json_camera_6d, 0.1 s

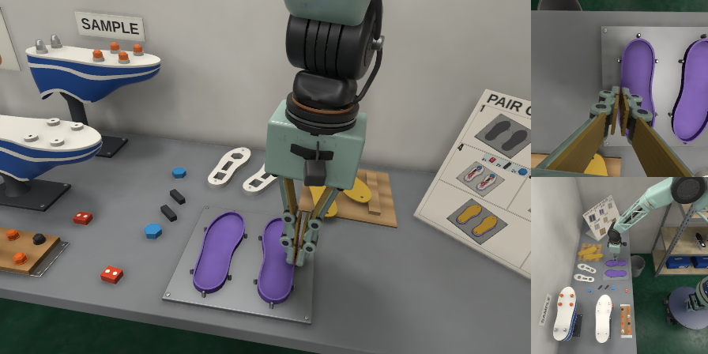R 53 120 574, -7 82 57, -96 -21 19, 2. Camera 453, 7 -82 -56
{"arm": {"position": [0.053, 0.120, 0.574], "rotation": [-0.270, 0.531, -0.803, -0.960, -0.207, 0.186], "gripper": 0.002}}

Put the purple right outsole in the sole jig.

{"arm": {"position": [0.054, 0.120, 0.575], "rotation": [-0.271, 0.532, -0.802, -0.960, -0.209, 0.186], "gripper": 0.013}}
